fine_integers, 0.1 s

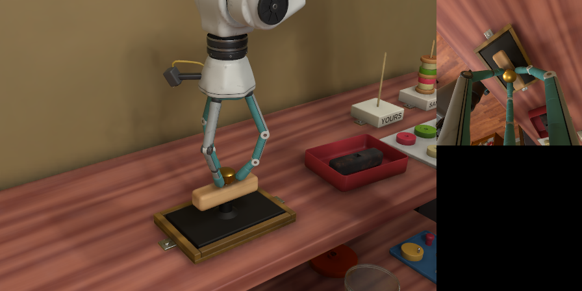R 484 99 94, 0 0 -100, 41 -91 0, 31, tips 0 -21 200, 20 11 200, -17 13 200. Camera -106 564 526, 71 -54 -45, -61 -79 0
48368,9857,9434,-30676,-6607,-39,3066,0,-2078,19957,2039,1054,19992,-1735,1262,19954

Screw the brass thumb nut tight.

48350,9839,9414,-30673,-6629,-35,3858,0,-2678,19957,2439,1354,19992,-2235,1462,19954
